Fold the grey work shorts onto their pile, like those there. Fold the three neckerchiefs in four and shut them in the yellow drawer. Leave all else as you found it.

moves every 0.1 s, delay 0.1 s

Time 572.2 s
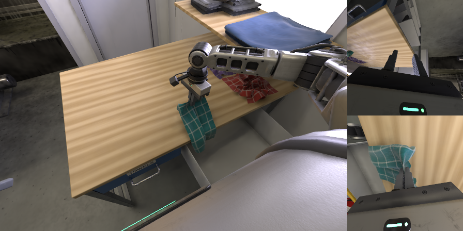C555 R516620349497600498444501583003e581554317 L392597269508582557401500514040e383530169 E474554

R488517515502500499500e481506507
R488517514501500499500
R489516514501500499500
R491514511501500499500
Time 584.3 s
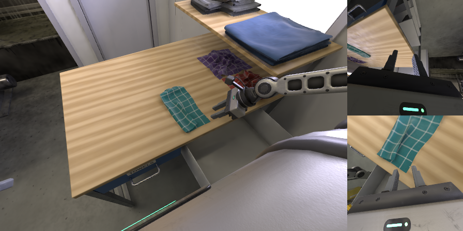C555 R539623338445582517531501595035e612532292 L392598269508582557401500514040e383530169 E474554

R482517509
R482521508
R485522507
R490520505
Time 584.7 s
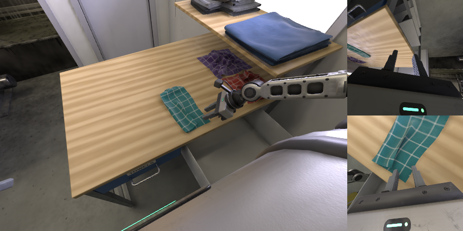C555 R532630342445582517531501595035e609542295 L392598269508582557401500514040e383530169 E474554

R494515503
R497508501
R499503500501500500497
R500503499
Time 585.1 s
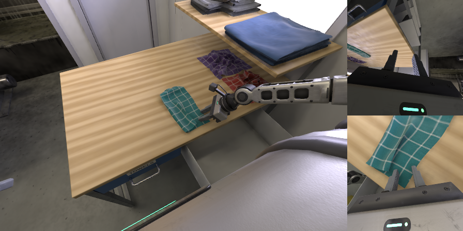C555 R529635344445582518531500595035e606548297 L392598269508582557401500514040e383530170 E474554

hold
R501503499499500499500
hold
hold
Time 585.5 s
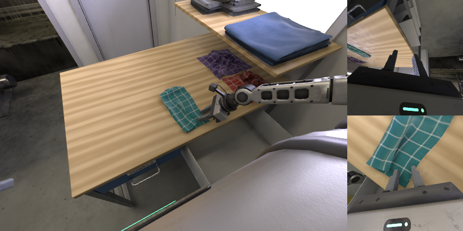C555 R529635343445582518531500595033e606548297 L392598269508582557401500514040e383530169 E474554

hold
R501503499500500500496
R501502499
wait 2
R501502499499500499495
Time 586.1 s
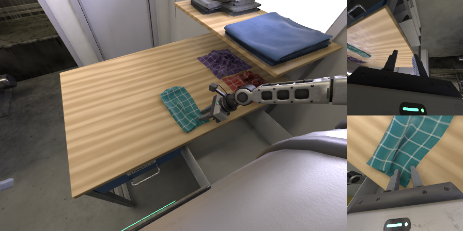C555 R529635343445581518531500595029e606548297 L392598269508582557401500514040e383530169 E474554

hold
hold
hold
R501502499500500500495
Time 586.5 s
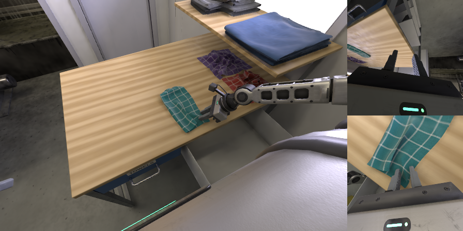C555 R529635343445582518531500595024e606548297 L392598269508582557401500514040e383530169 E474554

hold
hold
hold
R501502499500500499495
hold
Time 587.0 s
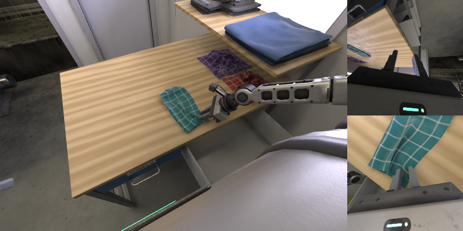C555 R529635343445582518531500595019e606548297 L392598269508582557401500514040e383530169 E474554

hold
hold
R501502500499500500495
hold
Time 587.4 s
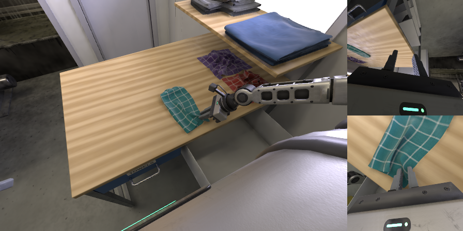C555 R529635343445582518531499595010e606548297 L392598269508582557401500514040e383530169 E474554

hold
hold
R501502499500500499497
hold
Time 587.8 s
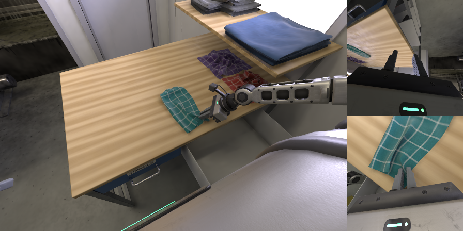C555 R529635343445582518531500595004e606548297 L392598269508582557401500514040e383530169 E474554

R501502499500500500503
hold
R501502499499500500495
hold
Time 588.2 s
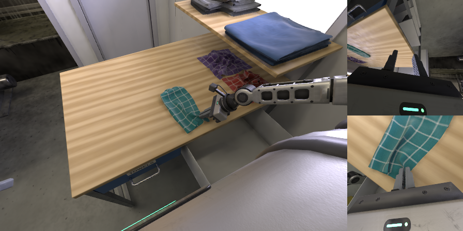C555 R529635343445581519531500595004e606548297 L392598269508582557401500514040e383530169 E474554

hold
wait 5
R500495500
R498488500
R497482501
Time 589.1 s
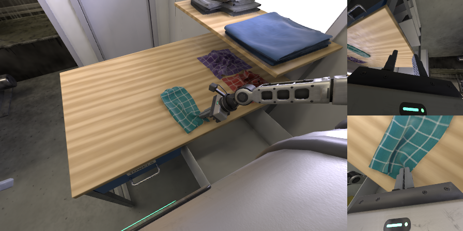C555 R529634343445582518531500595002e606548297 L392598269508582557401500514040e383530169 E474554

R497482500
R498482500
R498484501
R498490501
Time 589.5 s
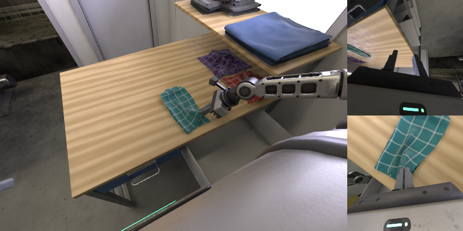C555 R528627343445582518531500595002e607544297 L392598269508582557401500514040e383530169 E474554

R499496500
hold
hold
hold
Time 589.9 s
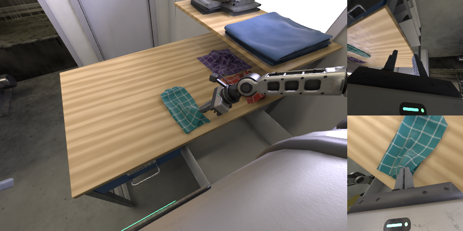C555 R528624344445582518531500595002e608543297 L392598269508582557401500514040e383530169 E474554

R497495501
R494489503500501500500 L500500501
R490482505501503501500
R486477507501504502500 L500499502
R483470508501504502500 L501499503
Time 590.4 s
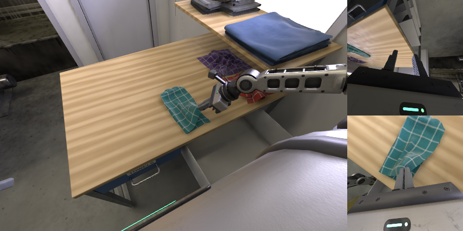C555 R525619345445581520534500594002e608542297 L392598269508582557401500514040e383530170 E474554

R481467508501504502500 L502499504
R479466508501504502500 L503499504
R479466508501504502500 L504499504
R479465508501505503500 L504499505
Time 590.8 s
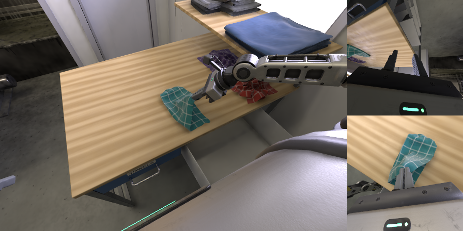C555 R518607348444580524539500592002e607541298 L393597271508582557401500514040e382530171 E474554

R479466508501505503500 L504499505
R479466508501505502500e490502512 L505498505
R479466508501505502500 L505498506501500500500
R478466507501506503500 L506498507502499500500
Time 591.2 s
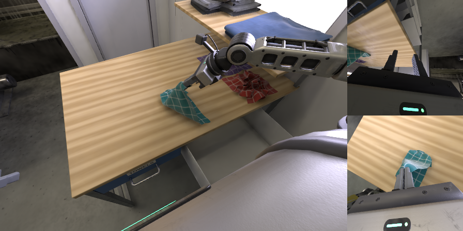C555 R509592352444577529546499589002e603542302 L394597273508582557401500514040e381530173 E474554

R478466507502507504500 L506498507504498499500
R478464507503507504500 L507497508505497499500
R479464507503507504500 L508497509505497499497
R478464507503507504500 L511497510505498500500
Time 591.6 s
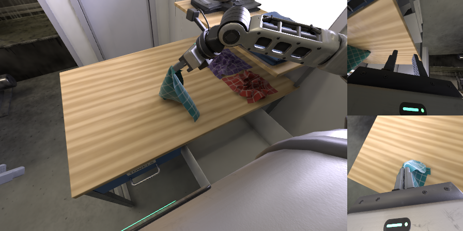C555 R499577355443574537554500584002e597544308 L397595276507579561401500511040e380530175 E474554

R478465507503507503500 L511497510505498500500
R478465506503507503500 L511496510505497499500
R477465506503508504500 L513496511505497499500
R477466505503508504500 L513496512505498500500
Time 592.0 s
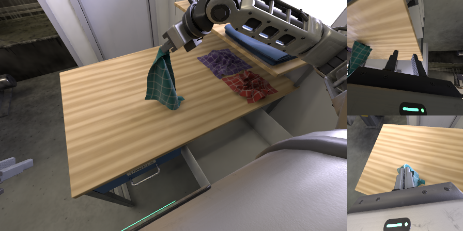C555 R490561358444569546562499578002e588545316 L402594280505574567400500508037e378530178 E474554

R477467505503507504500e470493517 L513496513505498500500
R476469506503507503500e470491516 L513496513505497499500
R476471506503507503500 L514496513505497499500
R475472505503509503500 L513496514505496500500
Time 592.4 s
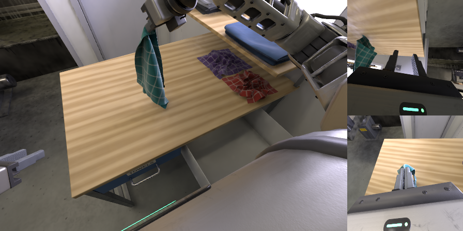C555 R480547360446564555571499571002e575543324 L407592286503569572400500504037e376530185 E474554

R475473505504510503500 L513495515506495501500
R474475505504511503500 L514493517508495501500
R474476505504512503500 L515492519509494500500e494504533
R474477504504513503500 L516492521509494500500
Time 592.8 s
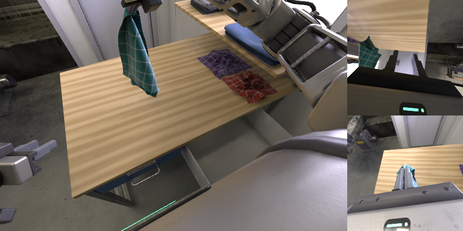C555 R468535363453558566581499558002e554538330 L414590293497561579400499496037e372532199 E474554

R474478504505512503500 L516491521509494501500
R475481503504511503500 L515492520508494500500
R478484502503510502500 L513493518507495500500
R483488502503507502500 L510495514505497500500
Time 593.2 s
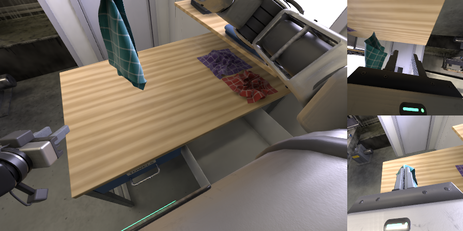C555 R458526364462553576590500545002e542533330 L420587301490552585401500488037e372535212 E474554

R489492501502505501500 L508496509503498500500
R495496501
L502499501501499500500
L500500500
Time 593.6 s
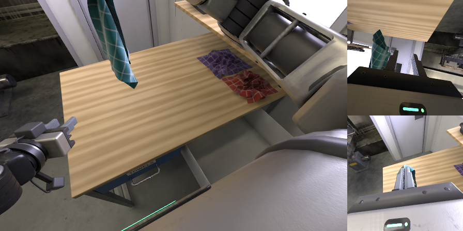C555 R453523365468550580593500537002e534529329 L424585305487547587401500485037e373537219 E474554

hold
hold
L500500500
hold
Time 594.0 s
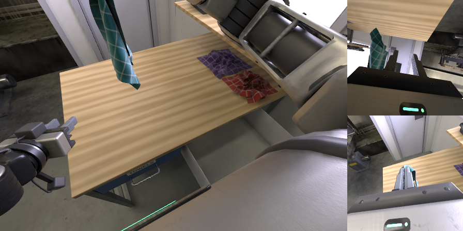C555 R453523365468550580593500537002e534530330 L424585305486547587401500484037e373538220 E474554

hold
E504498
E524492
E553482
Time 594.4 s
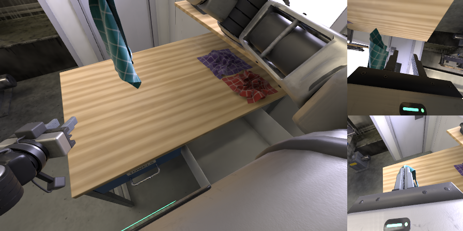C555 R453523365468550580593500537002e534530329 L424585305487547587401500485037e373538220 E474554

E581473
E591469
E578474
E549483
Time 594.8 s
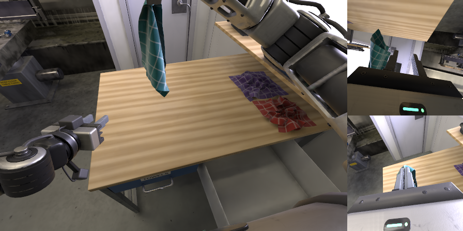C550 R492525371491550586599500511002e559531315 L447587321511547588401500512037e375539253 E490549

hold
hold
hold
hold
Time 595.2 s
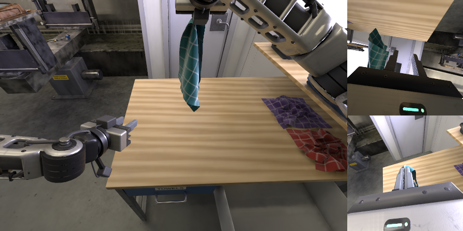C546 R515526369505550586600500494002e573533302 L463588328525547585404500528037e381541272 E500546

hold
hold
hold
hold
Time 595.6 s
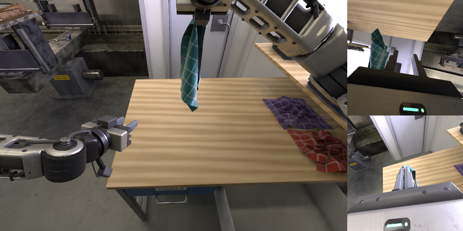C546 R516526369506550586600500494002e573533302 L463588328525547585404500529037e381541273 E500546

hold
hold
hold
hold
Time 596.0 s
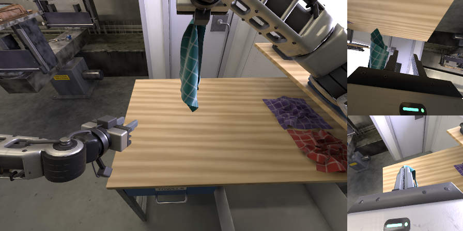C546 R516526369506550586600500494002e573533302 L463588328525547585404500529037e381541273 E500546

hold
hold
hold
hold
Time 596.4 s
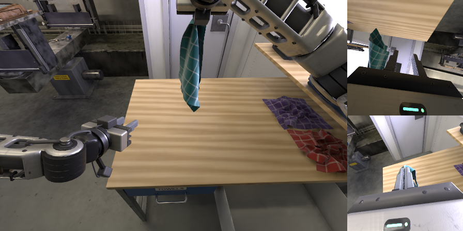C546 R516526369506550586600500494002e573533302 L463588328525547585404500529037e381541273 E500546

hold
hold
hold
hold
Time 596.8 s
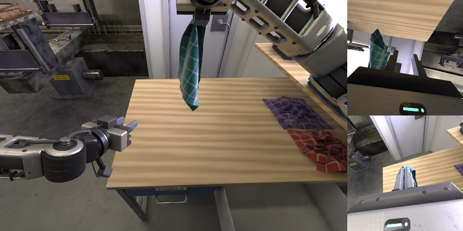C546 R516526369506550586600500494002e573533302 L463588328525547585404500529037e381541273 E500546

hold
hold
hold
hold
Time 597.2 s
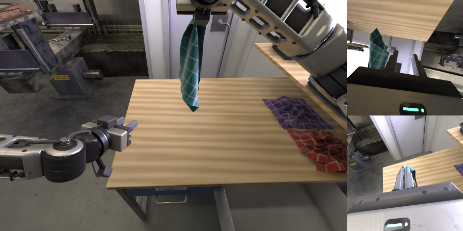C546 R516526369506550586600500494002e573533302 L463588328525547585404500529037e381541273 E500546

hold
hold
R500500499500498500500 L499500501500501500500
R500500498500496500500 L499500501500502500497
R500501496499494500500e510499497 L498500501501504500500
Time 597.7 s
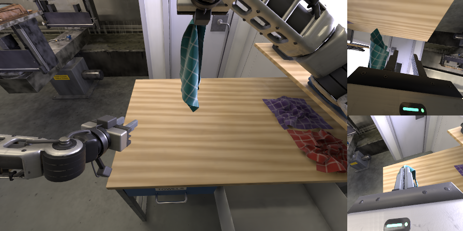C546 R516526369504550586600500495002e573533302 L463588328526547584404500530037e381541272 E500546

R501501495499492500500 L498500502501505500500
R501500494499489499500 L498500502501506500500
R501501493498487499500 L498500502501507500500
R500500493498487500500 L498500503501507500500
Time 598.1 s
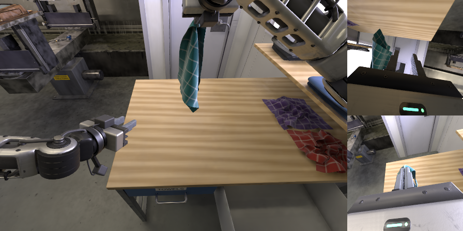C546 R516527367493552585600499509002e579534300 L462588329533546583407500537034e378540269 E500546

R500501493498487500500 L498500503501507499500
R500501493498487499500 L499499502501507499500
R500501492498487499500 L499499502501507499497
R500501492498487500500 L499500502501507499500
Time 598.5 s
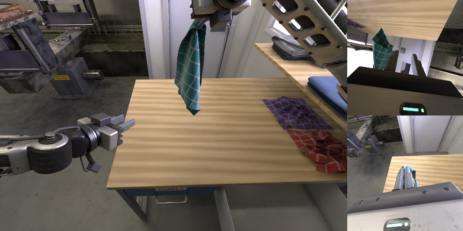C546 R516527363475555580595499530002e586536297 L462588330543544579412500548031e375538263 E500546

R500501493498487500500 L499500501502507500500
R500500493498488499500 L500499501502507500500
R500501493498488499500 L500500501501507499500
R500501493498487500500 L501499501501507499500
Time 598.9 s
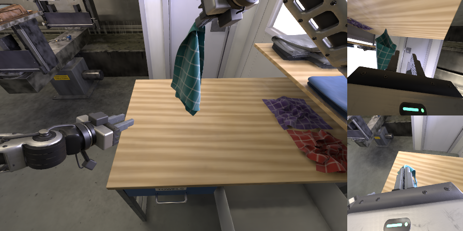C546 R516527360463557574589499545002e589538295 L461588330550542576417500555031e374537260 E500546

R500501493498487500500 L501500500501507499500
R500500492499487499500 L501500500501508499500
R500501492499487499500 L501500499501508499500
R499501493499487499500 L502500499501509499500
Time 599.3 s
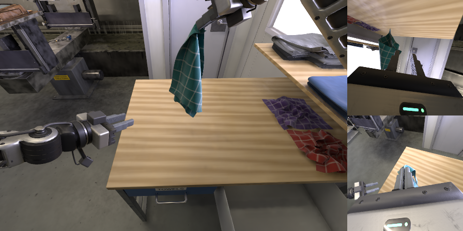C546 R516528357450559564579499562002e592539293 L462588331559540570423500564031e373537258 E500546

R499501493499487498500 L503500499501509499500
R500501493499487498500 L503501500501509499500
R500501492499488498500 L503501499501509498500
R500501492499488499500 L504501499501509498500
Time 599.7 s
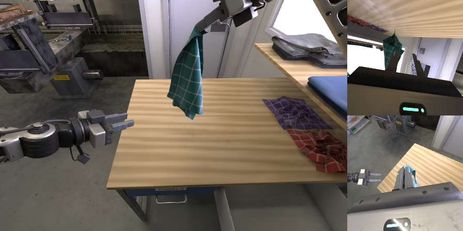C546 R516528354441561552566499576002e594540292 L463588330569538562433500574031e372538257 E500546

R500500493499487499500 L503502499501509499500
R500501493499487498500 L504502499501509499500
R500501493499487498500 L504502498501509499500
R500500492499487498500 L505503498501509499500
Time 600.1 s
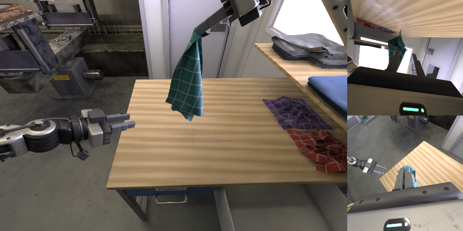C546 R516529351433563540550499586002e594540292 L465589330577536553443501582031e372541256 E500546

R500500492499487498500 L505503499501508498500e502515499
R500501493499487499500 L505503499501508498500
R500501493499488499500 L505503498501509499500
R500501493499489498500 L505501499501508499500
